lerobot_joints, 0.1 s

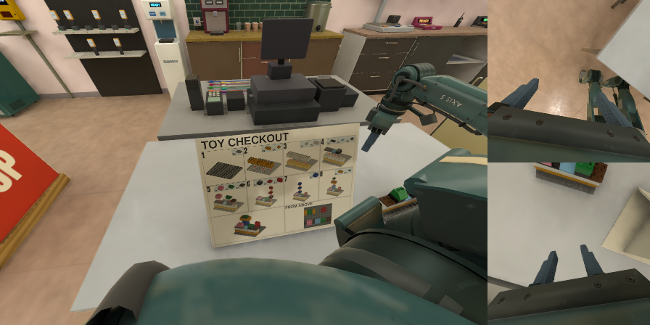R joints 102 102 -97 89 -92 95 -29, 292 -621 146, -1 1 -100, -27 96 1, 44. L joints 107 99 -81 130 105 -112 34, 261 400 247, 0 0 -100, 0 -100 0, 110. Torso joints 350. Base. Head -29 45. Camera 101 -39 501, 62 -34 -70, -48 -88 0
{"right_j1.pos": 101.7, "right_j2.pos": 102.0, "right_j3.pos": -97.3, "right_j4.pos": 89.0, "right_j5.pos": -92.2, "right_j6.pos": 94.5, "right_j7.pos": -28.7, "right_grip.pos": 40, "left_j1.pos": 107.5, "left_j2.pos": 99.2, "left_j3.pos": -80.9, "left_j4.pos": 130.4, "left_j5.pos": 105.5, "left_j6.pos": -111.6, "left_j7.pos": 34.0, "left_grip.pos": 100, "t1.pos": 350.0, "forward.pos": 0.0, "left.pos": 0.0, "turn_left.pos": 0.0, "pan.pos": -28.6, "tilt.pos": 44.7}

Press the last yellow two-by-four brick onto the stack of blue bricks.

{"right_j1.pos": 100.0, "right_j2.pos": 94.0, "right_j3.pos": -97.1, "right_j4.pos": 87.0, "right_j5.pos": -90.6, "right_j6.pos": 93.3, "right_j7.pos": -28.3, "right_grip.pos": 40, "left_j1.pos": 107.4, "left_j2.pos": 99.2, "left_j3.pos": -80.9, "left_j4.pos": 130.4, "left_j5.pos": 105.5, "left_j6.pos": -111.6, "left_j7.pos": 34.0, "left_grip.pos": 100, "t1.pos": 350.0, "forward.pos": 0.0, "left.pos": 0.0, "turn_left.pos": 0.0, "pan.pos": -28.5, "tilt.pos": 44.7}
